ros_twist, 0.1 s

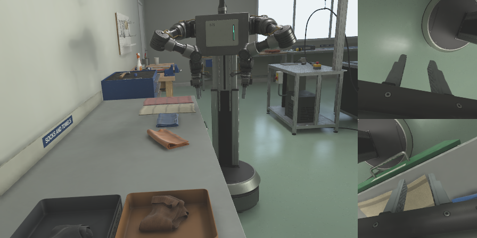R 316 -137 928, 0 9 -100, 100 1 0, 40. L 314 145 928, 0 -9 -100, -100 -1 0, 40. Base. Camera 2211 160 1321, -94 -22 -27, -21 98 -5

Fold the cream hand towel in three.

right_twist: {linear: {x: 0.000, y: 0.000, z: 0.000}, angular: {x: 0.00, y: 0.00, z: 0.00}}
right_gripper: {position: 0.040}
left_twist: {linear: {x: 0.000, y: 0.000, z: 0.000}, angular: {x: 0.00, y: 0.00, z: 0.00}}
left_gripper: {position: 0.040}
cmd_vel: {linear: {x: 0.000, y: 0.000}, angular: {z: -0.57}}
